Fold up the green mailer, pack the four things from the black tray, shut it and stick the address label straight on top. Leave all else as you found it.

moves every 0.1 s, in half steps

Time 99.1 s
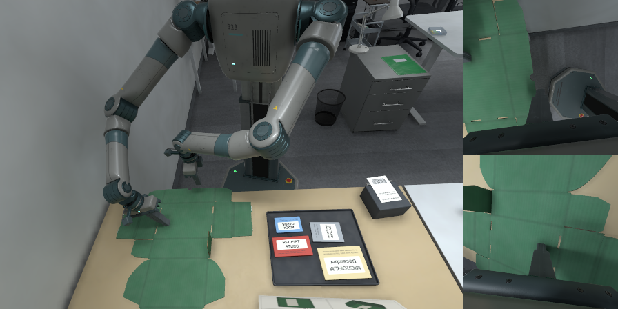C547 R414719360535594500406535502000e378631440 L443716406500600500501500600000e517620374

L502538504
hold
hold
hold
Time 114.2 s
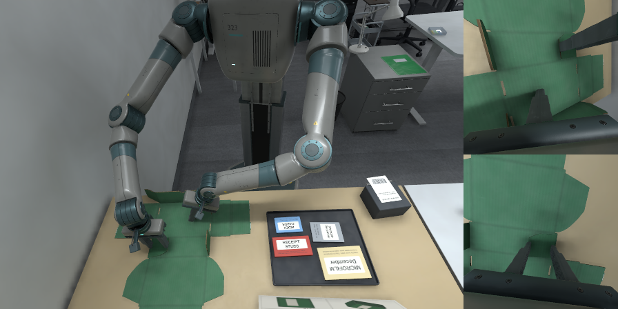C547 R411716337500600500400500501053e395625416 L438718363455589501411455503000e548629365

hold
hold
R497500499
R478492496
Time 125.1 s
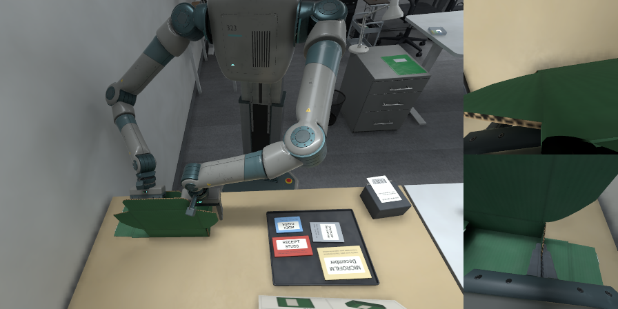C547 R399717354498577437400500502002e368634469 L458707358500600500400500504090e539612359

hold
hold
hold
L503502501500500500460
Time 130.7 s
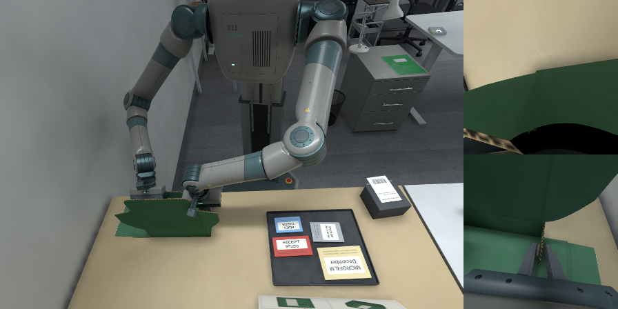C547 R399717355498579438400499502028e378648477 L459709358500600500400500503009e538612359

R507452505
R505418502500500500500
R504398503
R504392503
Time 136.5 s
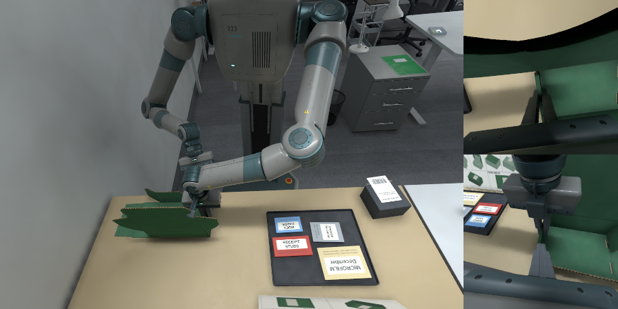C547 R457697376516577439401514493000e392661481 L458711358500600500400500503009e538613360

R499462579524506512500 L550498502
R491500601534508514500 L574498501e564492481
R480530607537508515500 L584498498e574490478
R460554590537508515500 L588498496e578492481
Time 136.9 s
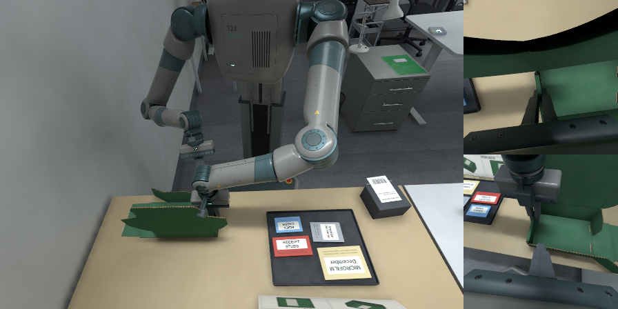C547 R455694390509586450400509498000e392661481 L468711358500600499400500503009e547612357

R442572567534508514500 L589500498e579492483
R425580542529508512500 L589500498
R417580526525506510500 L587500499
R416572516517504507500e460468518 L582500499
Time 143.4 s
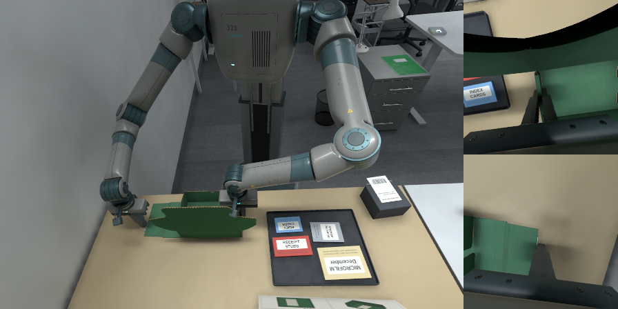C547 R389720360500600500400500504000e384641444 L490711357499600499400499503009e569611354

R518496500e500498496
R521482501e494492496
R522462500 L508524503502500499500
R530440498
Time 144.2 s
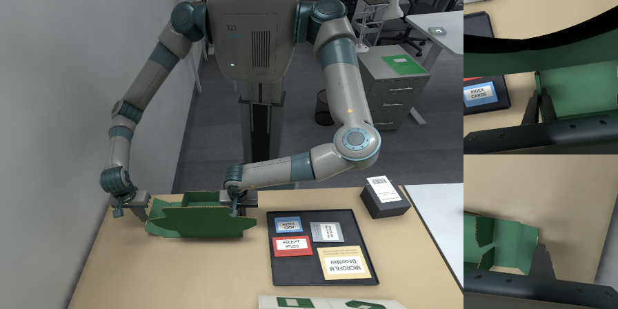C547 R396705360498600500400498504000e381637443 L491711357500600499400500504009e569611354

R610494496
R614496496
R597470496
R590454497
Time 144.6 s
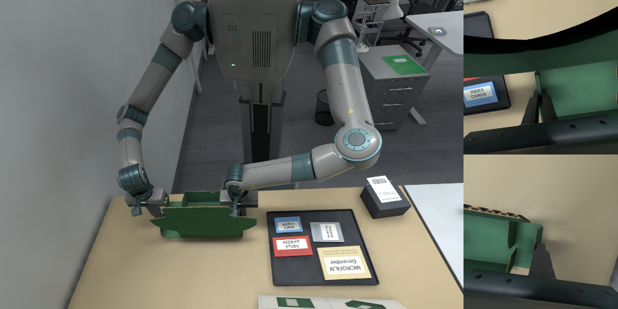C547 R413703359500600500400500504000e386640440 L491711357500600499400500504009e569611354

R589454498
R581466497
R566478498
R542488499
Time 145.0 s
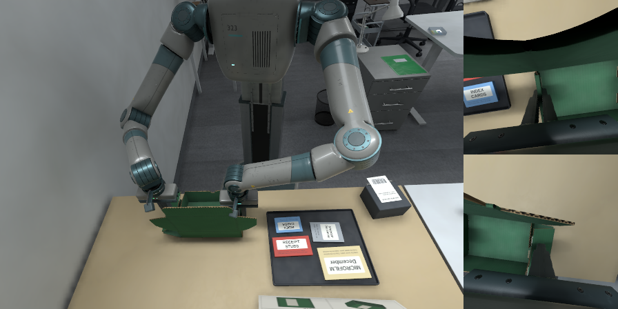C547 R425698359500600500400500504000e390642436 L491711357500600499400500504009e569611354

hold
R509498500
hold
hold
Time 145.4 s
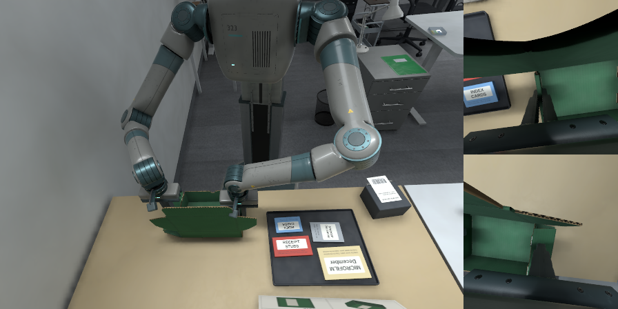C547 R426697359500600500400500504000e391642435 L491711357500600499400500504009e569611354

hold
R506500499500500500540
R513502500500500500540
R521506498500500500540
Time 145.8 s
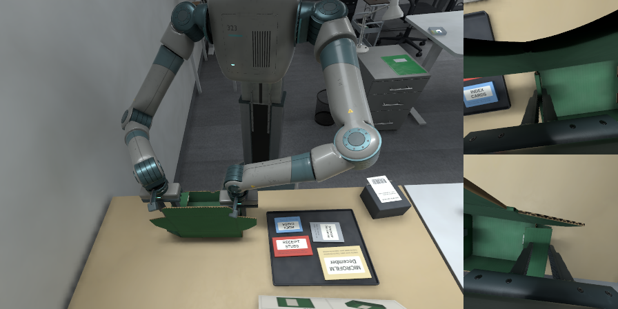C547 R427698359500600500400500504053e392642435 L491711357500600499400500504009e569611354

R529510499500500500540
R535516498500500500535
R536520500
R526530498
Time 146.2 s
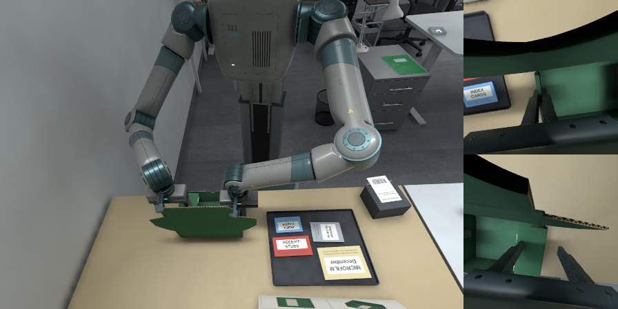C547 R432700358500600500400500504090e394644434 L491711357500600499400500504009e569611354

R513538500
R500542500
R494542501
R494530501
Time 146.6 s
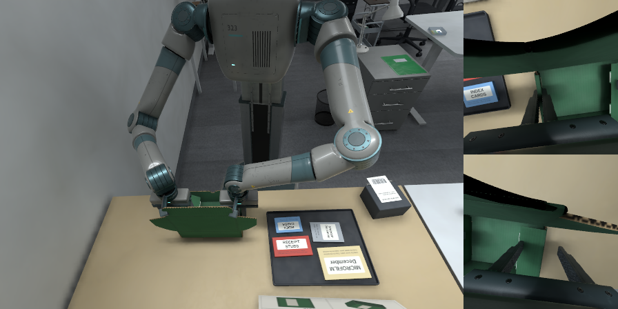C547 R433706358501600500400501504090e396646435 L491711357500600500400500504009e569611354

hold
hold
hold
hold
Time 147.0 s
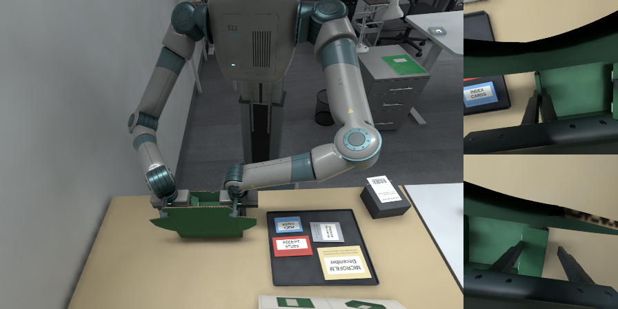C547 R432708358501600500400501504090e396646435 L491711357500600500400500504009e569611354

hold
hold
R500502500501500502460
R500504500501500502460
R500506500501500502460
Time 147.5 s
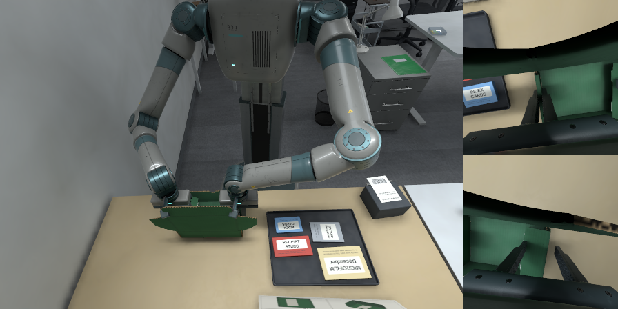C547 R434708358501600500400501503060e397647435 L490711357499600500400499504009e569611354

R489510501499502503460
R485514501499502503460
R494514501501500502490
R496512502501500502491
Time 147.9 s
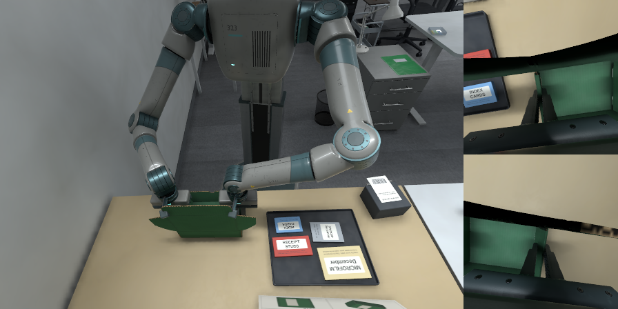C547 R432708358501600500400501504017e397647435 L490711357499600500400499504009e569611354

hold
hold
hold
hold
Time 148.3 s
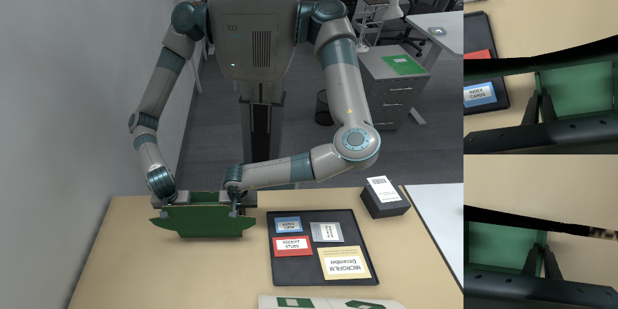C547 R432708358501600500400501504015e397647435 L490711357499600500400499504009e569611354

hold
hold
R501508502
R501508502501500502490
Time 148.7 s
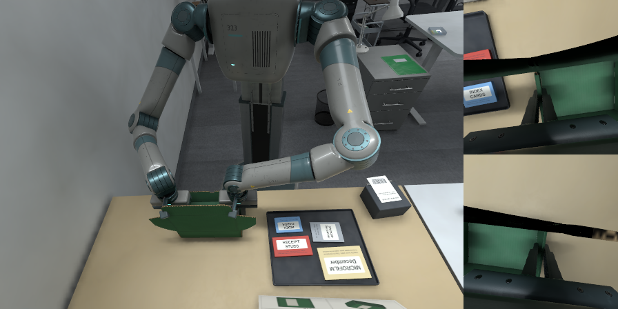C547 R432709358500600500400501504014e397647435 L490711357499600500400499504009e569611354

hold
hold
R503506501500500500504
hold
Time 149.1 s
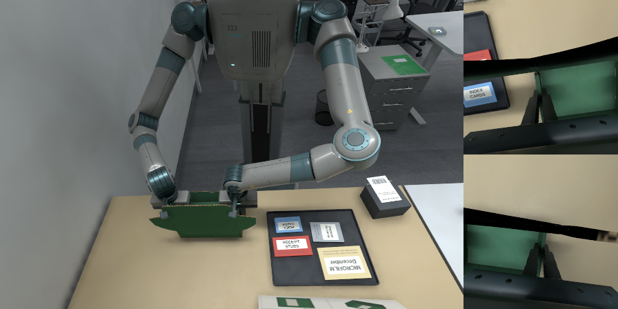C547 R432709358500600500400500504012e397647435 L490711357499600500400499504009e569611354

hold
hold
hold
hold
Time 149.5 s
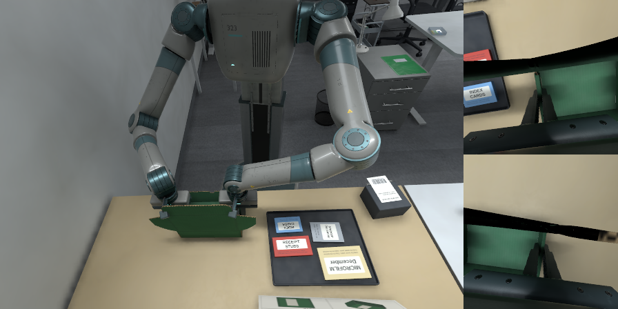C547 R432709358500600500400500504012e397647435 L490711357499600500400499504009e569611354

R503506501500500500504
hold
hold
hold
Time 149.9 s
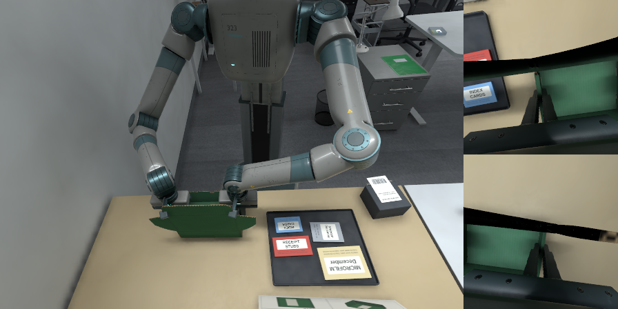C547 R432709358500600500400500504011e397647435 L490711357499600500400499504009e569611354

hold
hold
R505504502
hold
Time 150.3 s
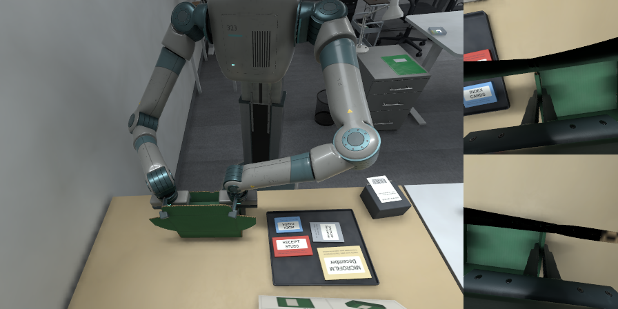C547 R432709358500600500400500504010e397647435 L490711357499600500400499504009e569611354

hold
hold
hold
hold
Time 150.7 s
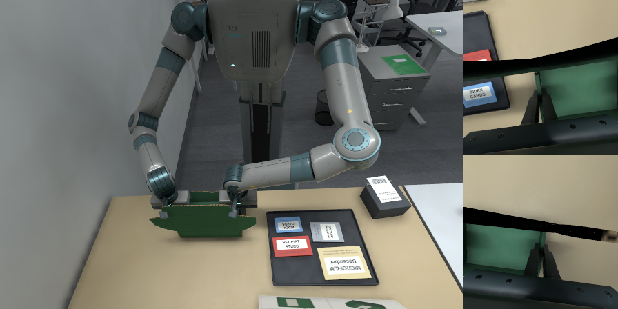C547 R432709358500600500400500504010e397647435 L490711357499600500400499504009e569611354

hold
hold
hold
L511520504502500499519
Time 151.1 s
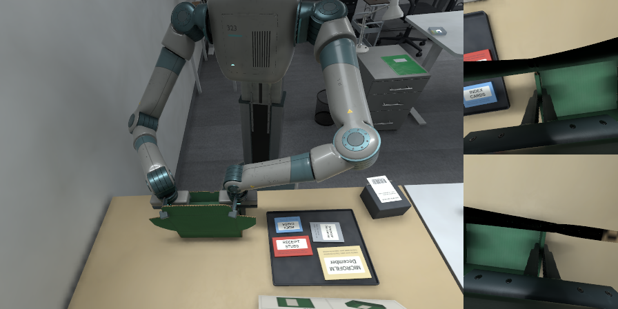C547 R432709358500600500400500504010e397647436 L490711357499600500400500504009e569611354

L511512504
L504472503
L500426500e508454485
L499400503e508438480
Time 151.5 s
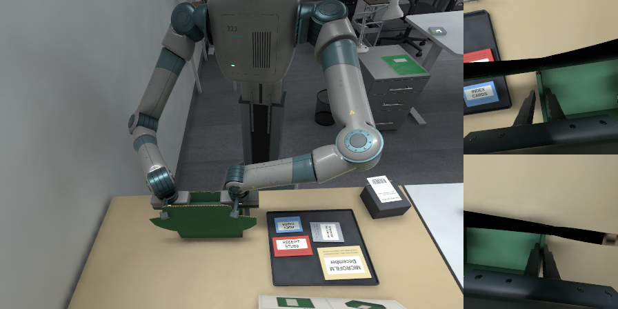C547 R432709358500600500400500504009e396647436 L491709357500600500400500504028e570610353

L496394504498500501500
L478414514486502503500
L454440525472502507500
L420464541459504512500
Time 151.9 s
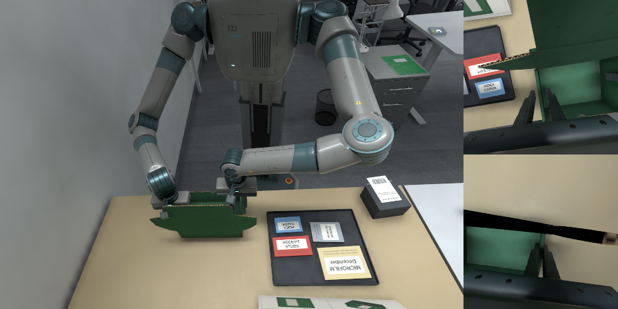C547 R432709358500600500400500504009e397647436 L488695358498600494400498504028e570601351

L390478553451504514500e389514511
L371486560449506515500e360526524
L364490564449504515500e342532537
L360490564450504516500e336536552
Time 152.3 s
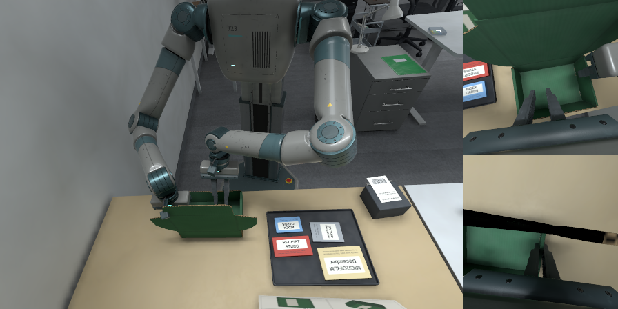C547 R432709358500600500400500504009e397647436 L470692367491594468401493508028e549604354

L358492561450504516500e336538565
L357498550456504515500e345536574
L360506537463504512500e360530578
L378510521475504508500e391524568
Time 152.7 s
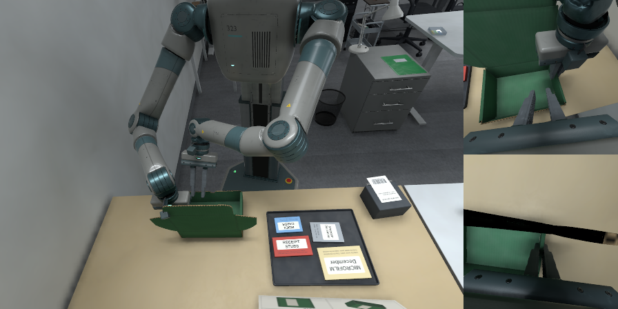C547 R432709358500600500400500504009e397647435 L447692375483582446401488512028e524610365

L405510512483502506500e421518556
L444506504
hold
hold
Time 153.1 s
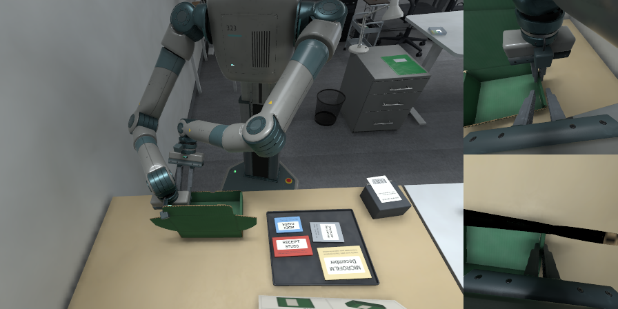C547 R432709358500600500400500504009e397647435 L434693376481578440402487514028e513612372

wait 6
L504498503
hold
hold
L503498501
hold
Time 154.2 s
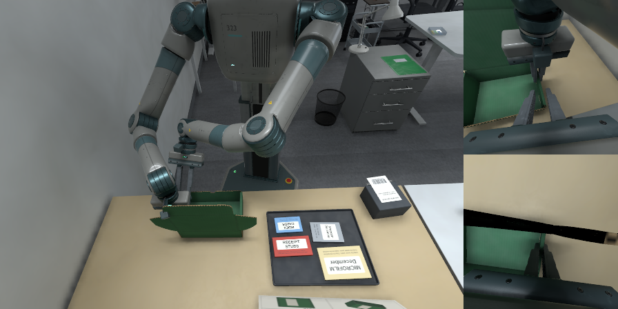C547 R432709358500600500400500504009e397647435 L434693376480578440402486514028e513612372

L503500501500500500472
L503510501
L504522500
R501504502 L504532500
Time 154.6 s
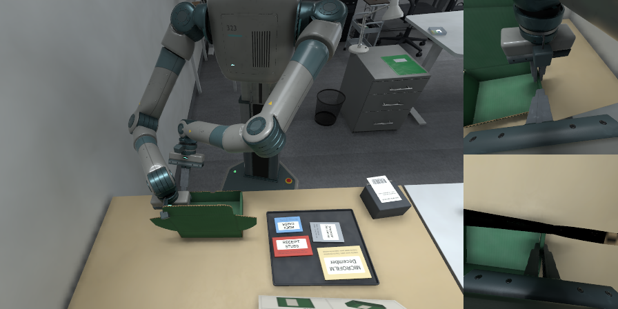C547 R432709358500600500400500504009e397647435 L434695376481578440402486514000e514613372

R501506502 L505534502
R501510502 L505534502
R501512502 L507532501e501516506
R501516502 L510536502
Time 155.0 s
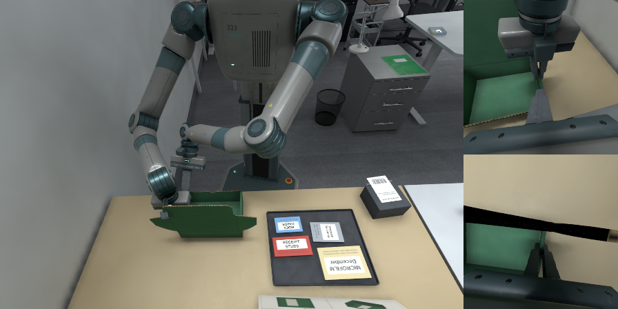C547 R432710358500600500400500504009e397647435 L435699376480577439402486514000e514616374

R503516501 L510538502
L510536502
R501512502
hold
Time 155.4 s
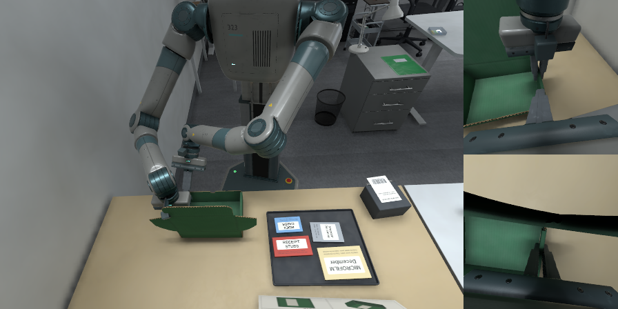C547 R432710358500600499400500504009e397647435 L435700376479576438402484514000e514617374

R501512502502500499500
hold
hold
hold
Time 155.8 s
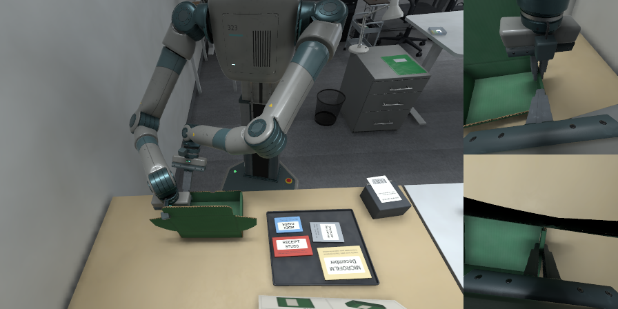C547 R432710358500600500400500504009e397647435 L435700376478575438402484515000e514617374

hold
hold
hold
hold
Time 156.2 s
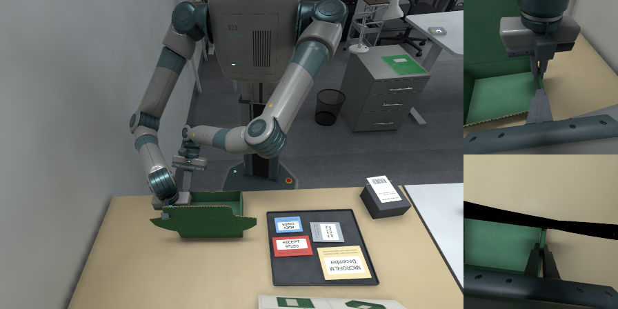C547 R432711358500600500400500504009e397647435 L435700376478575438402484515000e514617374

hold
hold
hold
Le510524506
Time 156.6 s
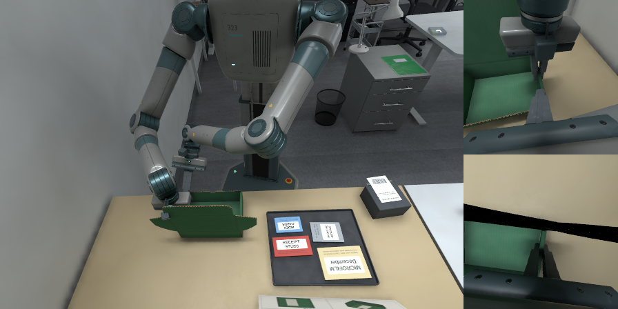C547 R432711358500600500400500504009e397647435 L435700376478575438402484515000e514617374

Le526550512
Le539574519
Le546590528
Le547596535
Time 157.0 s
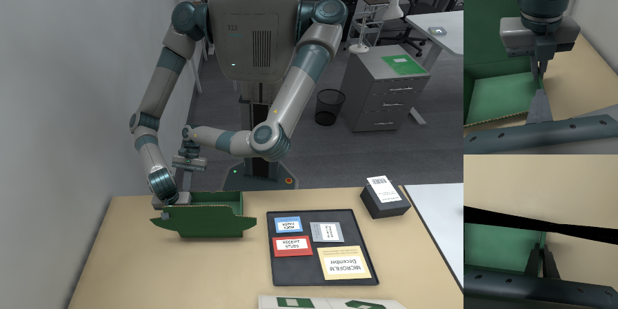C547 R432711358500600500400500504009e397647435 L435700376478576438402484515000e519625375

Le546596542
Le542594548
Le539590554
Le536586558
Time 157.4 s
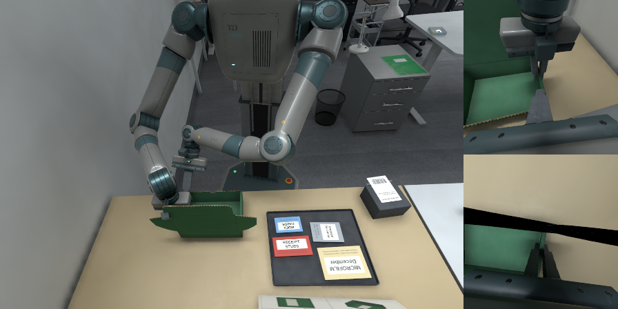C547 R432711358500600500400500504009e397647435 L435700376478576438402484515000e525639381

Le527568549
hold
hold
hold
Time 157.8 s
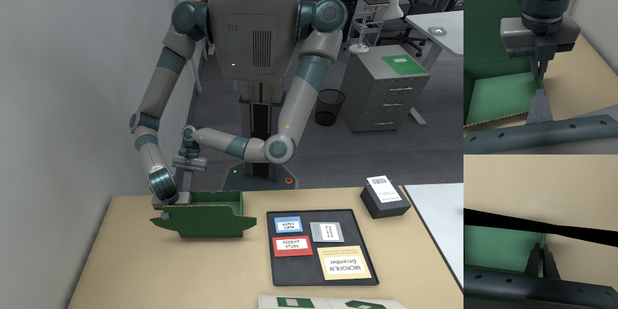C547 R432711358500600500400500504009e397647435 L435700376478575438402484515000e528646387

hold
R501504502502500499519 L508494503505500493540
R501498502 L513462503505500493540
R501472502 L533454499508500494540
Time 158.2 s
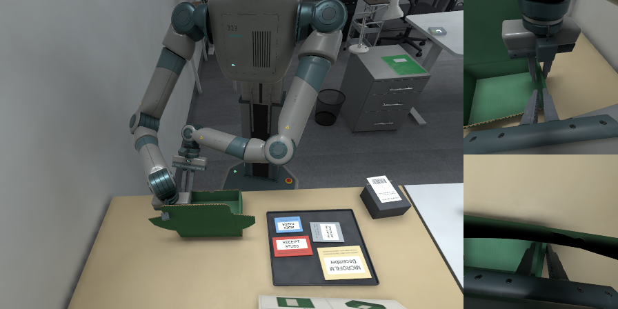C547 R432712358500600500400500504028e397648435 L436699376480577439402486515027e529646387

R504436503 L554454495507500496540e538488469
R504410503 L596474494507500496540e576496459
R500404504 L627486490509500495540e605500456
R479418508500500496500 L649492485510498497540e630502455
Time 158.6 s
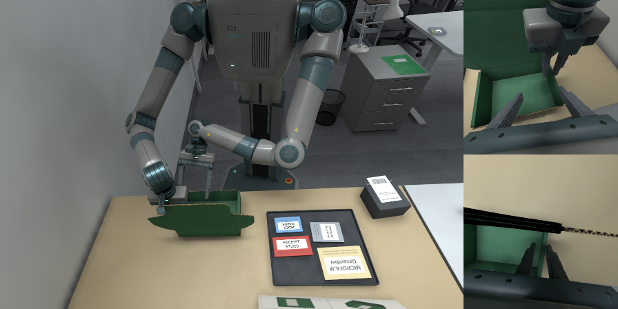C547 R432700358500600500400500504028e395644434 L448693375481579442402487514108e538645381

R453434513500500491500 L657492483512498496518e643500459
R419440521499500485500 L662492483512498496500e650496464
R391436528499500480500 L662492483513498495500e653490470
R376430534499500476500 L665492484512498494500e658484476
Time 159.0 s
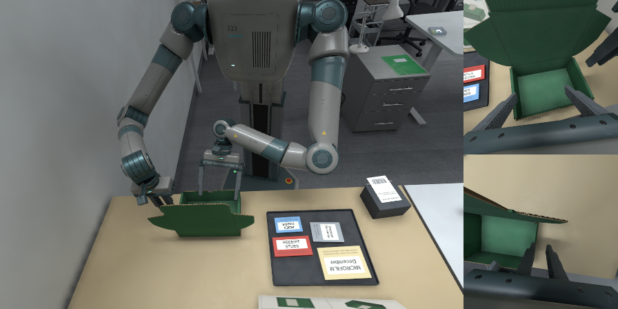C547 R421689361507600500400507504028e386639439 L473692372482583448402487513126e562645374

R376430534499500476500 L665492484512498494500e661476481
R395440528499500480500e430442547 L665492484511498495500e665466489
R420454520499500485500e440442532 L664492482512498496500e669458498
R453470513e460456518 L664494482512498496500e671450506
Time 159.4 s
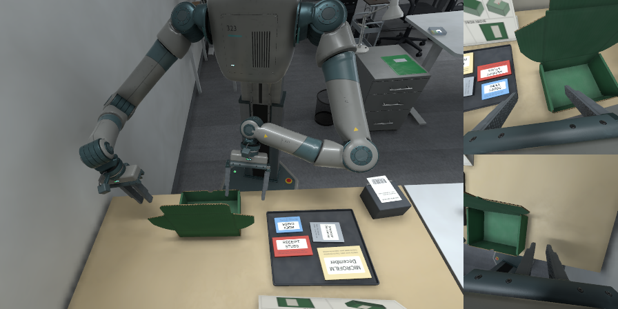C547 R403680365519598499402519504028e374631448 L498691369485587453401489512126e588641372

L664496478513498495500e673440514
L660502471517498494500e669426520
L658510463525498492500e661414526
L654520454530498489500e646408527
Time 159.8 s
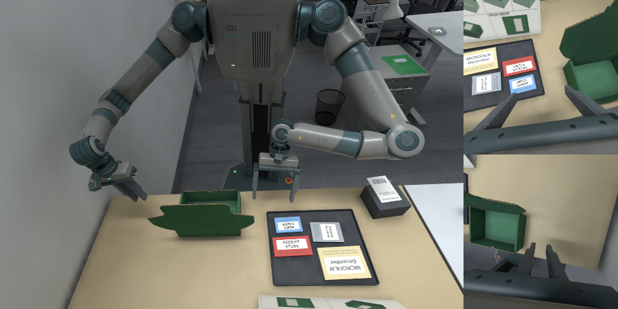C547 R400678366521598499402521504028e371627449 L524691365488591462401491510126e616630375

L650526447535498489500e627408530
L646528442537496488500e608414528
L644528439538496490500e588424527
L639528439538496490500e567434522
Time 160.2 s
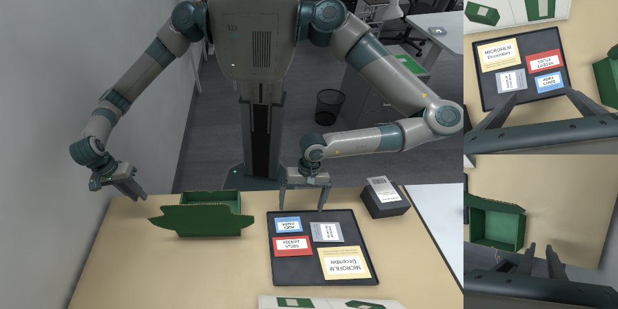C547 R400678366521598499402521504028e371627449 L548696356494598480400496508126e635616380

L632526442534496492500
L610520451528498493500
L582516467521498494500
L548508480
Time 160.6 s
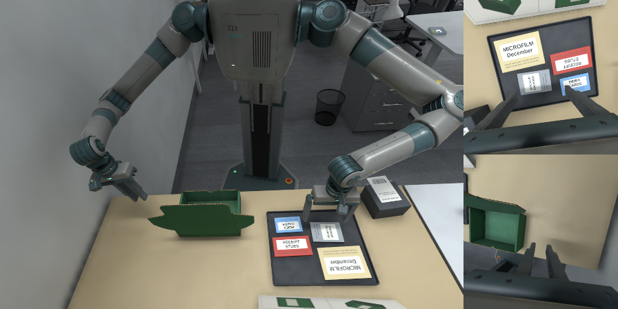C547 R400678366520598499402520504028e371627449 L567700347498600498400499506126e642609383

hold
hold
hold
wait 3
R499498503 L499500503
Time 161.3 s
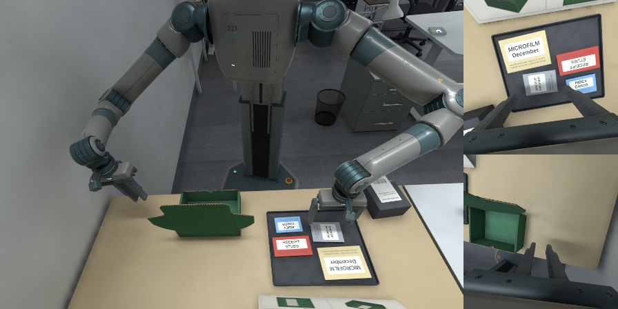C547 R400678366520598499402520504028e371627449 L570700346500600500400500505126e642608383

L497500504
hold
hold
R499500503
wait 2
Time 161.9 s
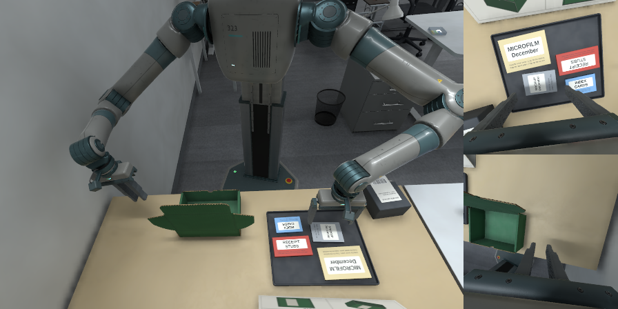C547 R400678366520598499402520504028e371627449 L569701346500600500400500505126e642608383

L501530502
L500560500
L500576500
L500574500
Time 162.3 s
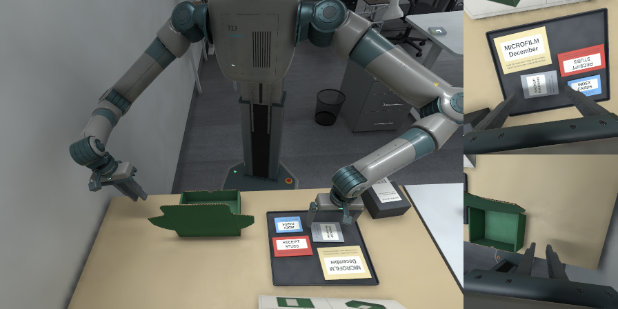C547 R400678366520598499402520504028e371628449 L569708346500600500400500505126e641612383

L500564500
L501552502
L501534502
hold
